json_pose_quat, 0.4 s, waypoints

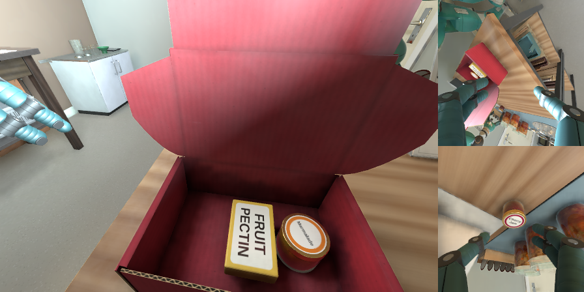R 630 -436 95, 25 -45 -86, 87 49 0, 71, tips 0 -45 146, 12 43 147, -12 43 147. L 407 197 144, -3 -64 -77, 78 47 -42, 76, tips 0 47 146, 12 -46 146, -12 -47 146. Base. Head -4 37. Camera 195 -6 258, 80 -6 -60, -7 -100 0
{"right": {"position": [0.630, -0.436, 0.095], "rotation": [0.231, 0.487, 0.831, -0.135], "gripper": 0.071, "thumb": [0.000, -0.045, 0.146], "index": [0.012, 0.043, 0.147], "middle": [-0.012, 0.043, 0.147]}, "left": {"position": [0.407, 0.197, 0.144], "rotation": [0.133, 0.410, 0.847, -0.311], "gripper": 0.076, "thumb": [0.000, 0.047, 0.146], "index": [0.012, -0.046, 0.146], "middle": [-0.012, -0.047, 0.146]}, "base": [0.000, 0.000, 0.000], "head": [-0.070, 0.646]}

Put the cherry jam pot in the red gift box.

{"right": {"position": [0.639, -0.441, 0.094], "rotation": [0.234, 0.487, 0.831, -0.133], "index": [0.012, 0.044, 0.147], "middle": [-0.012, 0.044, 0.147]}, "left": {"position": [0.406, 0.196, 0.143], "rotation": [0.132, 0.410, 0.847, -0.312], "thumb": [0.000, 0.048, 0.146], "middle": [-0.012, -0.046, 0.146]}}
